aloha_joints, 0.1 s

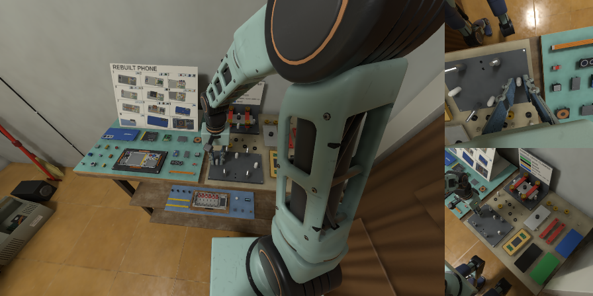R joints -18 16 7 121 -2 43 26, 394 158 28, 0 0 -100, 0 100 0, 23. Torso joints 290. Base. Head 0 49. Camera -2 135 559, 66 0 -75, 0 -100 0
[-0.306, 0.273, 0.115, 2.109, -0.042, 0.756, 0.448, 0.16, 0.290, 0.000, 0.000, 0.000, 0.000, 0.854]

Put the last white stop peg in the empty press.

[-0.305, 0.268, 0.116, 2.108, -0.040, 0.763, 0.447, 0.16, 0.290, 0.000, 0.000, 0.000, 0.000, 0.854]
